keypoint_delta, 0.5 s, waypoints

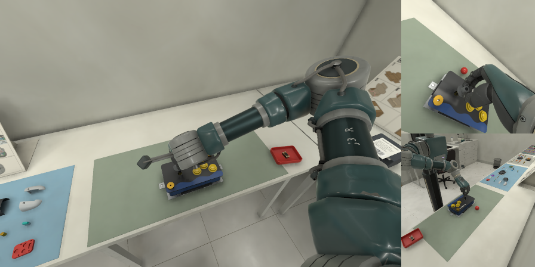R -76 499 337, 1 100 0, -34 0 94, 6, tips 15 36 124, 24 60 125, 6 53 124, -10 42 56, -22 42 51. Base. Head -20 46. Camera 610, 0 72 70, 100 0 0

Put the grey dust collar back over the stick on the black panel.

R501508501499500505503500494t502512496i498490497m500497499r500500500l500500500 B500500500
